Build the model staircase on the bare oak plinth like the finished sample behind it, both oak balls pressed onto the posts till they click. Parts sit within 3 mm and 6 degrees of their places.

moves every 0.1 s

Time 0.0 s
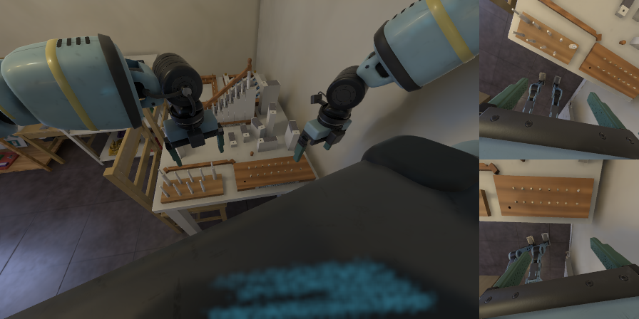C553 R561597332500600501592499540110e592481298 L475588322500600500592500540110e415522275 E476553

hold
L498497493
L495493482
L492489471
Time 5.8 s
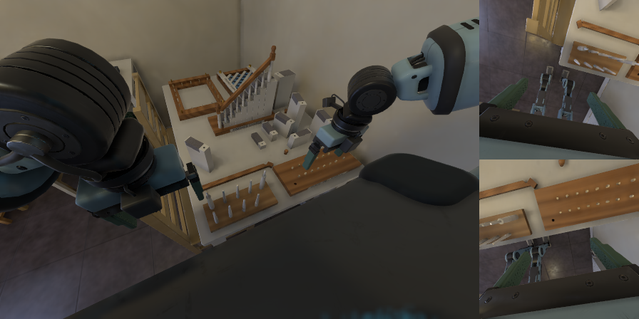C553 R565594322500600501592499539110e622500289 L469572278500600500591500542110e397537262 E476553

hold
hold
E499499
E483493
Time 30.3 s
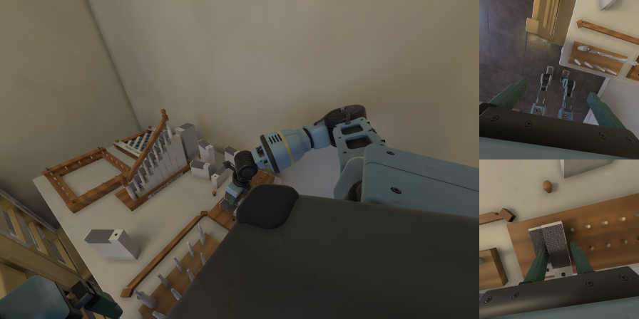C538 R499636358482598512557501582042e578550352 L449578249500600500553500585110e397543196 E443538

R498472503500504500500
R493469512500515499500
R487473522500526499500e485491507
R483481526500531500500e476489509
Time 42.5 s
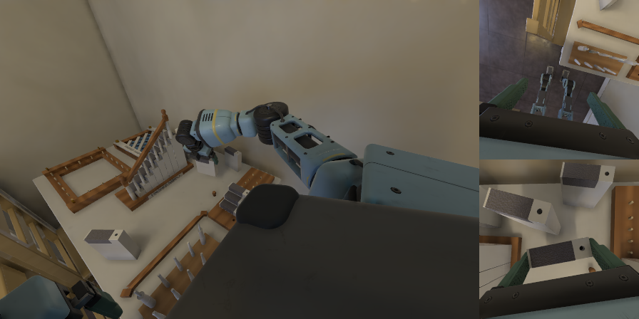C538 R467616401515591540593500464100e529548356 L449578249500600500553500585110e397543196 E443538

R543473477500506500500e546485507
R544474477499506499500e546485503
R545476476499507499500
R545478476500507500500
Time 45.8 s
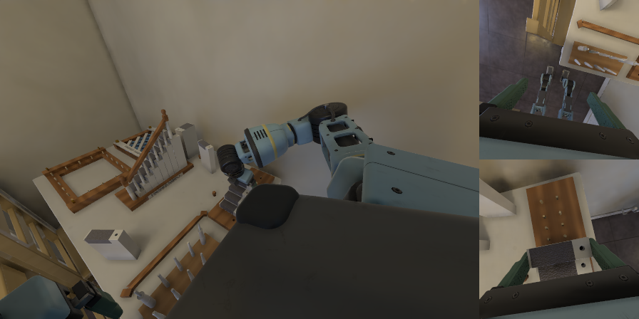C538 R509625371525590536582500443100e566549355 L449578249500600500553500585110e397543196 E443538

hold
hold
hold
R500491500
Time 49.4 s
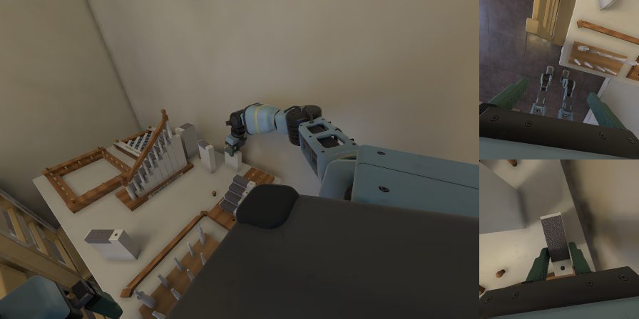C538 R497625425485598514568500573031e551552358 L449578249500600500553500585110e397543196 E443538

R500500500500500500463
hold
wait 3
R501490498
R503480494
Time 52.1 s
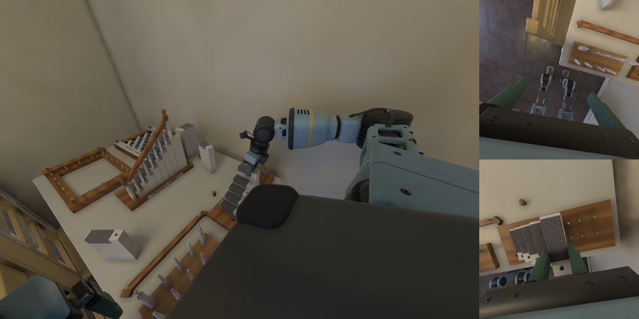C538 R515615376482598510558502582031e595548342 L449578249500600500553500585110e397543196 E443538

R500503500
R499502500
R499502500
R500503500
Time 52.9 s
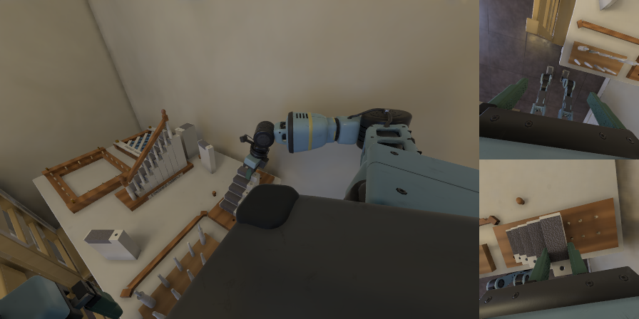C538 R515618375482598512558501582031e595548342 L449578249500600500553500585110e397543196 E443538

R500502500e499502499
Re500501500
R500501500500500500500
hold
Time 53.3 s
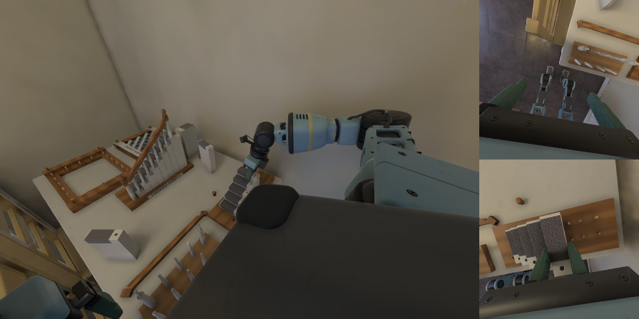C538 R515619375482598512558501582031e595549342 L449578249500600500553500585110e397543196 E443538

R500502500500500500511
hold
hold
hold
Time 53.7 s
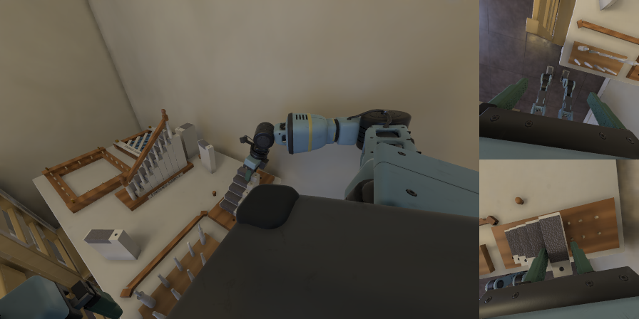C538 R515619375482598512558501582042e595549342 L449578249500600500553500585110e397543196 E443538

R500497499
R500484500
R499470500
R492461496500498500500
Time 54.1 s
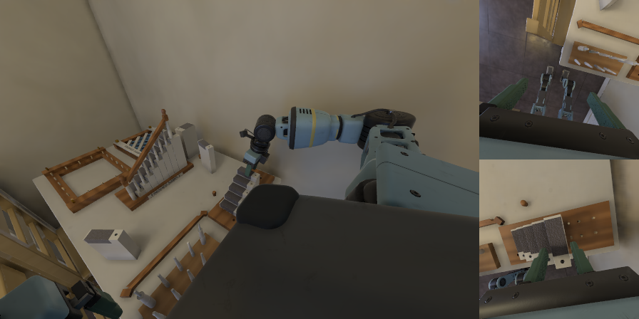C538 R515610375482598512557501582042e596548341 L449578249500600500553500585110e397543196 E443538

R483459490499496499500
R471466483499495498500
R462476477499494498513
R457486475499494498500
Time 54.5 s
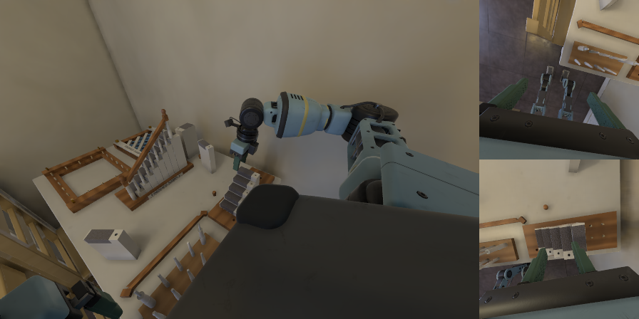C538 R501597367483598509550501586053e588546347 L449578249500600500553500585110e397543196 E443538

R456493473499494498500e458489521
R455498472499493498500
R455500473499493498500
R456502473499493497500
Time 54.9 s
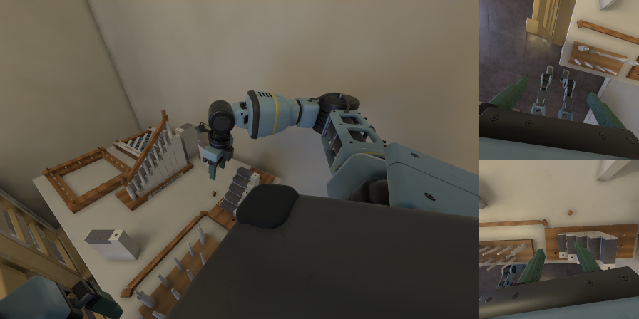C538 R481596355486599506541500591055e568542355 L449578249500600500553500585110e397543196 E443538

R455501473499492498500
R455502473499492498500e447492505
R456502473499492498500e446491501
R456501473499492498500
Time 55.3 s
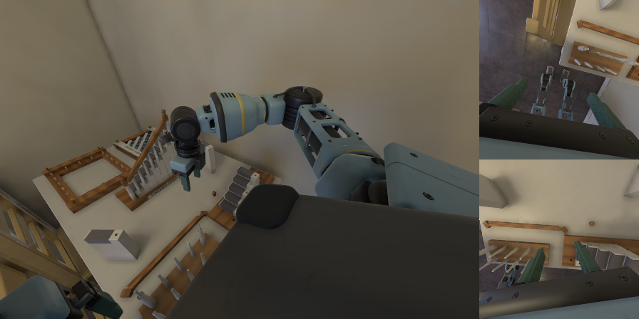C538 R461597343490599503530500595055e544539358 L449578249500600500553500585110e397543196 E443538

R455501473499492498500
R455502473500492497500
R455502473500493497500
R456502473500493498500e448497482
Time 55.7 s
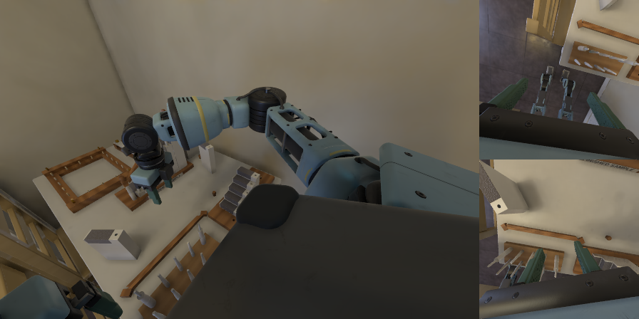C538 R441598332494600501519500598055e520538354 L449578249500600500553500585110e397543196 E443538

R456501473500493498500e452496479
R455501473500493498500e452499475
R455503474500493498500
R455504474500494499500
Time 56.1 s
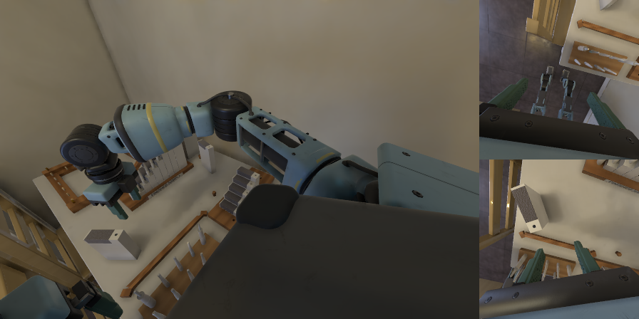C538 R421599320498600500508500600055e498538343 L449578249500600500553500585110e397543196 E443538

R457506474500495499500
R462508477500495499500
R468510481500496499500
R477513487500497500500
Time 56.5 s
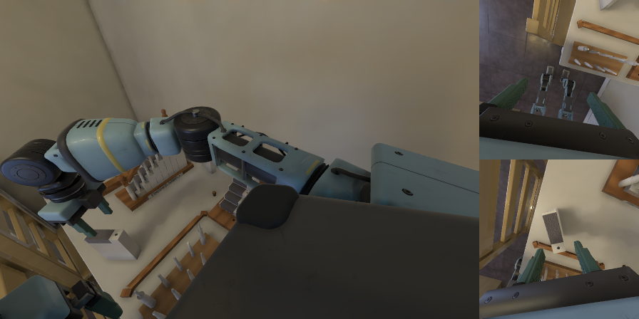C538 R405602311500600500502500600055e482542328 L449578249500600500553500585110e397543196 E443538

R486516493501498500500
R494510498e494502492
hold
R500500500
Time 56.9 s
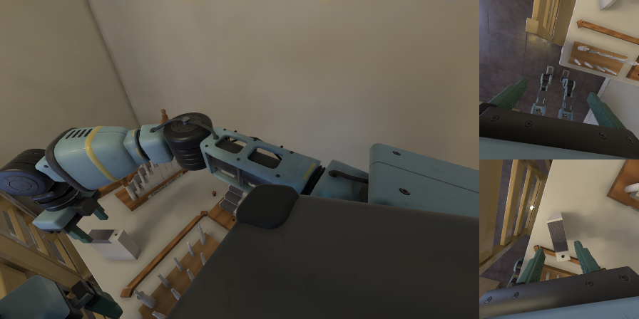C538 R403606309500600500500500600055e478544323 L449578249500600500553500585110e397543196 E443538

hold
R500500500
hold
R500505500
R500514501499501500500
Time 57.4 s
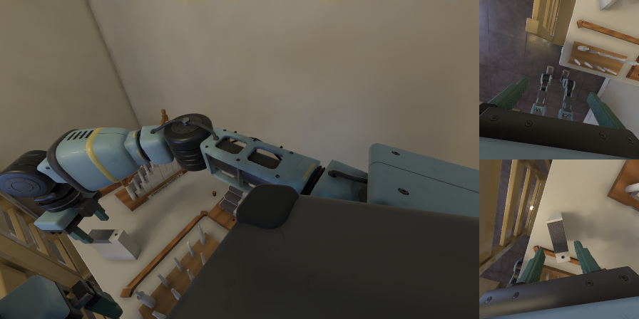C538 R403608310500600500501500600055e478544323 L449578249500600500553500585110e397543196 E443538

R500521501
R500523500499501501500
R500521500
R500516500
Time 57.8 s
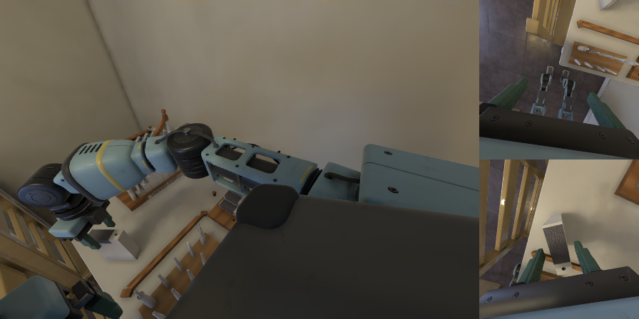C538 R403617310499600499502501600055e478550323 L449578249500600500553500585110e397543196 E443538

R500509500
R500504500
hold
hold
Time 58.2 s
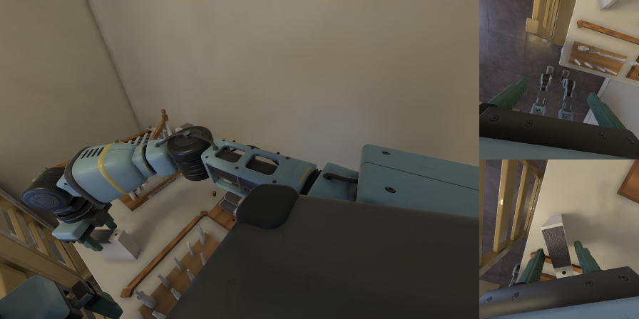C538 R403619310499600499502501600055e478551323 L449578249500600500553500585110e397543196 E443538

R500499500500500500460
R500499500500500500460
R500500500500500500460
R500500500500500500466
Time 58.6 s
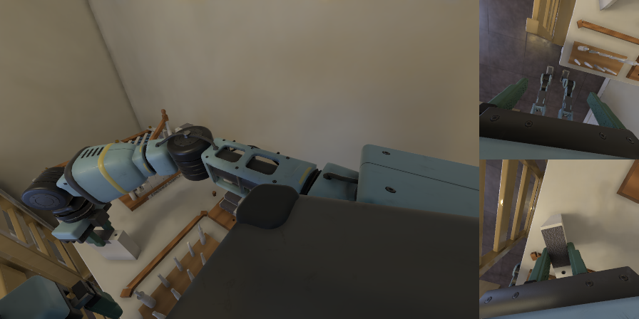C538 R403618310499600499502501600031e478551323 L449578249500600500553500585110e397543196 E443538

hold
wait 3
R502490502
R506479504500501500500
R516470511500503500500e513478519
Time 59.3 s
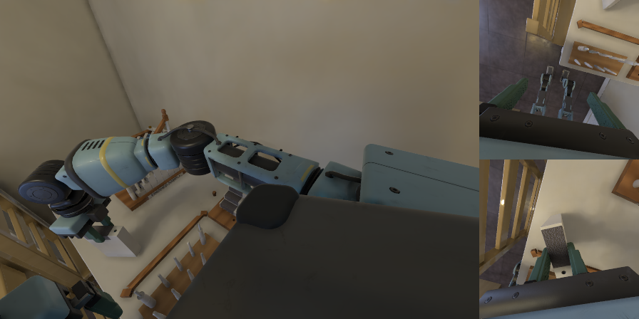C538 R405613311499600499503501600031e480549325 L449578249500600500553500585110e397543196 E443538

R527469518500504500500
R534470525500504500500
R537473527500504499500
R539475527500505499500
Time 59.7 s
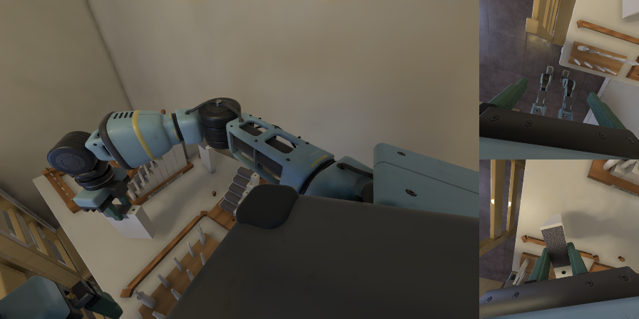C538 R420601321499600500509500600031e492541338 L449578249500600500553500585110e397543196 E443538

R540476527500505500500e540485528
R540477528499505500500e541487525
R541477529499505500500e542489522
R541478529500506500500e543490519
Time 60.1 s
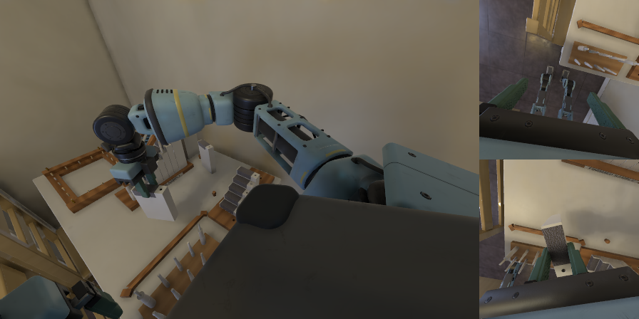C538 R438591333499600499517501599031e511535349 L449578249500600500553500585110e397543196 E443538

R540478528500506500500e541490515
R540478528500506499500
R540477528500506500500
R540478528500506500500
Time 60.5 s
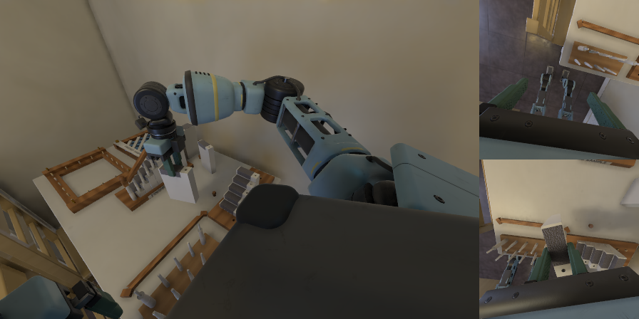C538 R455582346499600499526501597031e530532355 L449578249500600500553500585110e397543196 E443538

R540478528500506499500
R540478528500506499500
R539478528500506500500
R539478529500507500500e537497498
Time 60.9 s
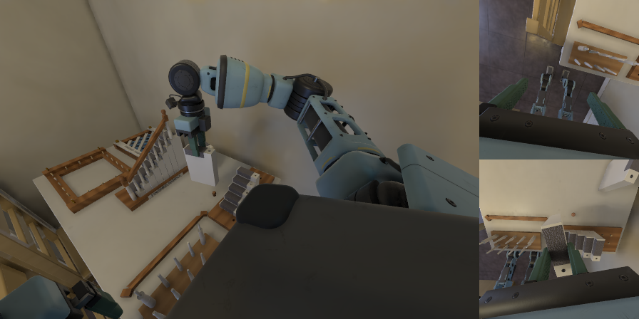C538 R471573356499600499534501594031e547532357 L449578249500600500553500585110e397543196 E443538

R540478528500507500500
R540478528500506500500
R539477528500506500500
R539478528500506500500
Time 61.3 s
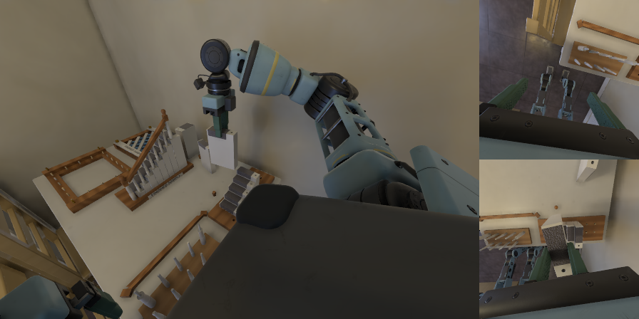C538 R491562370499600499544502590031e561532355 L449578249500600500553500585110e397543196 E443538

R540479528500506500500
R541481529500506500500
R541485529500505500500
R540498528500505499500
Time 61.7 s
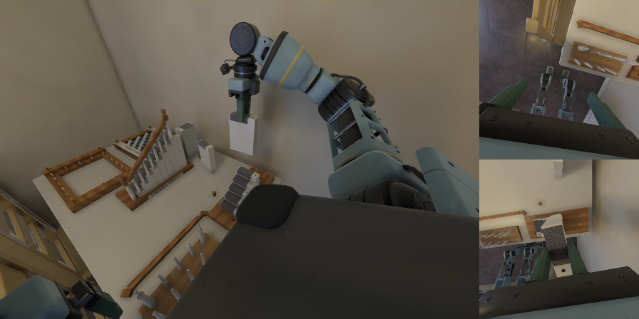C538 R510556382498600499551502586031e571535353 L449578249500600500553500585110e397543196 E443538

R538513525501505499500
R529531517500504500500
R517543508500504500500
R507550501500503500500
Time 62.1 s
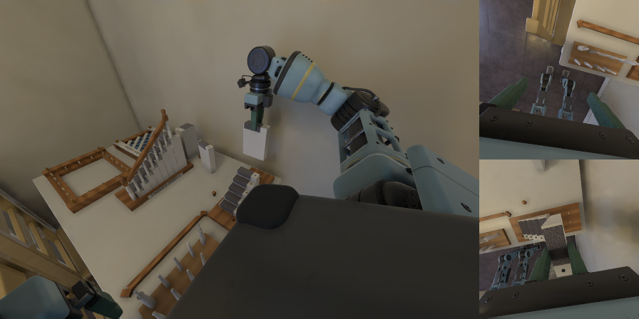C538 R520571388499600499557502582031e581541350 L449578249500600500553500585110e397543196 E443538

R500552496500502500500
R497551494
R496549493
R496543494
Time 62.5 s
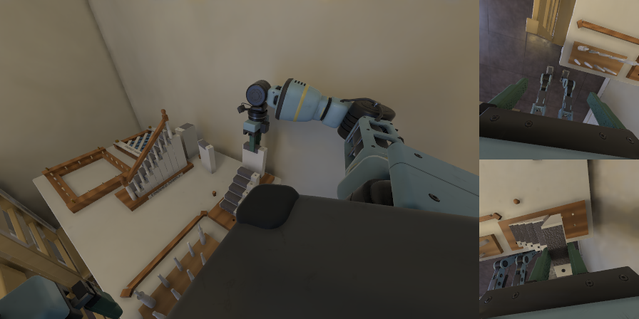C538 R519594386499600499558501581031e586545348 L449578249500600500553500585110e397543196 E443538

R497537495
R497530495
R498523496
R499511498
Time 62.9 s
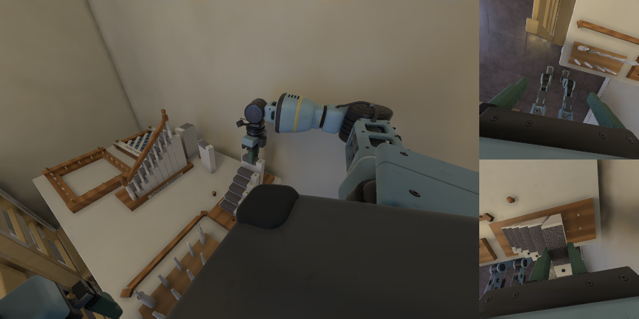C538 R518606385499600499558501581031e586546348 L449578249500600500553500585110e397543196 E443538

hold
R500499500
hold
R500500499
R499501497
R497502495
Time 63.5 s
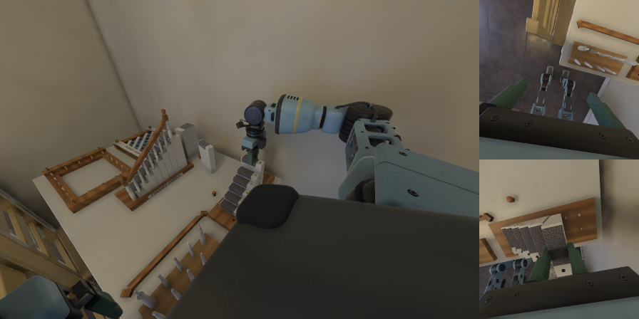C538 R518607384499600499558501581031e586547348 L449578249500600500553500585110e397543196 E443538

R498503496
R499503498
R500503500
R500502500
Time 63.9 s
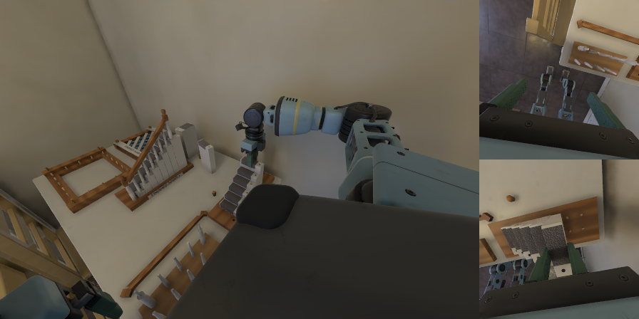C538 R517608383499600499558501581031e586547348 L449578249500600500553500585110e397543196 E443538

R500502500
R500503500
R500504500
R500505499
